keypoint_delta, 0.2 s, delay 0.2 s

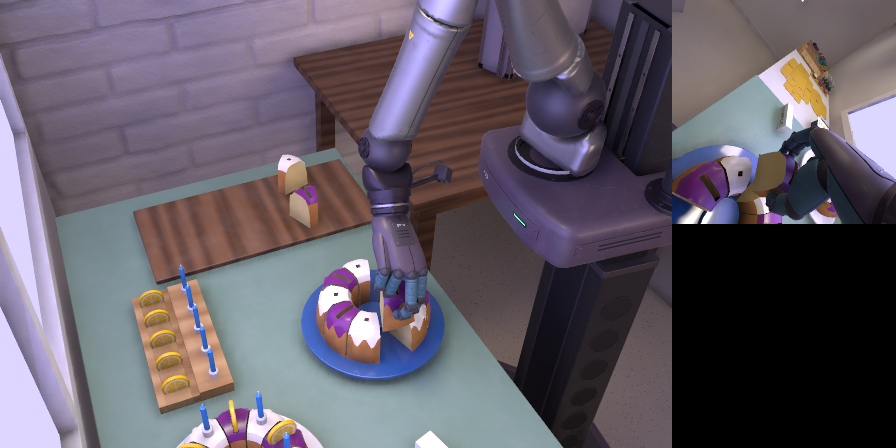R 90 805 760, -19 98 -8, 39 0 -92, 50, tips 15 12 124, 24 77 125, 6 76 125, -10 42 59, -22 41 53. Base. Camera 945, 0 65 76, 100 0 0

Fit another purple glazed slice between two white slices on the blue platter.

R502514501504499483493499511t500506500i500498500m500496499r500500500l500500500 B500500500
